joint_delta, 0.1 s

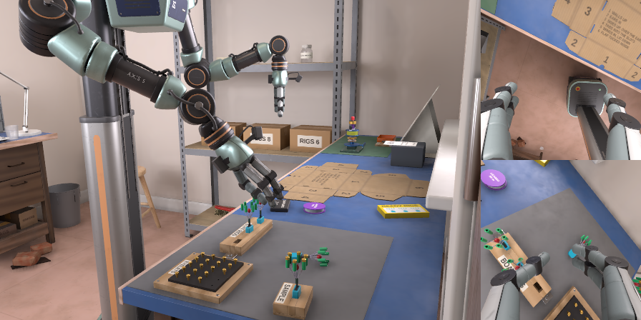R joints -36 49 102 33 -27 73, 376 -445 115, 59 3 -81, 47 -82 32, 33, tips 0 -26 145, 12 25 146, -12 25 147. L joints 3 18 109 19 -111 96, 420 312 209, 0 0 -100, 0 -100 0, 126, tips 0 75 145, 12 -74 147, -12 -74 147. Torso joints 830. Base. Camera 383 -1301 389, -7 97 -22, 100 6 -3

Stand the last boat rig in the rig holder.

R585472472500370516501t500500500i500499500m500499500 L500500501501500500500 B500500500
